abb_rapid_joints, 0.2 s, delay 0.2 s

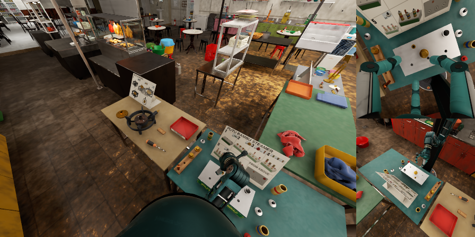R joints 46 4 124 27 -82 137, 389 -254 294, 18 -21 -96, -98 -2 -18, 71, tips 0 -44 152, 38 22 152, -38 22 152. Torso joints 836. Base. Camera 110 5 972, 69 4 -72, 6 -100 0
MoveAbsJ [46.2,3.8,123.6,27.1,-82.4,137.1], vmax, fine, tool0;
g_MoveTo 71.4;
Set_thumb [0.0,-44.1,152.1];
Set_index [37.9,21.9,152.2];
Set_middle [-38.2,22.0,152.4];
Set_torso [835.9];
Set_base [0.0,0.0,0.0];

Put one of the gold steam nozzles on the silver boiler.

MoveAbsJ [46.0,4.1,120.3,27.4,-80.1,135.4], vmax, fine, tool0;
g_MoveTo 67.7;
Set_thumb [0.0,-40.6,152.1];
Set_index [34.4,20.4,152.2];
Set_middle [-34.7,20.1,152.4];
Set_torso [835.1];
